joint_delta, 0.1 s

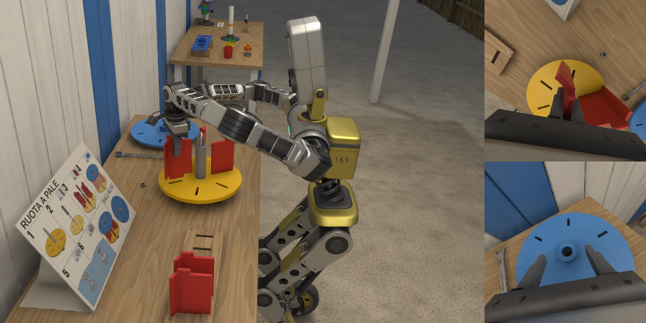R joints 73 59 -69 98 -139 72 61, 600 -361 950, 70 -25 -67, -34 -94 0, 74. L joints 124 22 -114 78 -57 88 77, 491 111 1041, 0 0 -100, 47 -88 0, 8. Torso joints 341. Base. Camera 251 1418 1766, 1 -87 -50, -100 -5 6

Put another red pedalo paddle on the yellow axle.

R500500500500500500500500 L479465501474499482523492 B500500500
